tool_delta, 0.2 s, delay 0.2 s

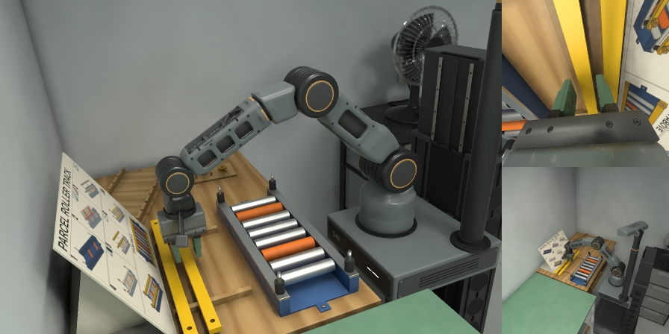R -188 562 795, 0 100 1, -94 0 -35, 35. Base. Camera 616, -3 42 91, 100 8 0

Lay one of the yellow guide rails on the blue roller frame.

R501500518500501500500
